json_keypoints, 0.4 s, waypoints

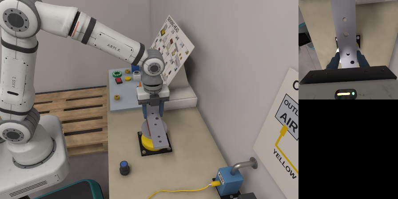R 522 -149 121, 0 0 -100, 97 -26 0, 50. Camera 267 -688 673, 32 71 -63, 91 -42 -2
{"arm": {"points": [522.0, -149.2, 240.6, 488.4, -139.9, 120.6, 555.9, -158.0, 120.6]}}

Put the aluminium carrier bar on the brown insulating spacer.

{"arm": {"points": [522.5, -149.4, 225.7, 493.6, -141.3, 105.7, 551.5, -156.8, 105.7]}}
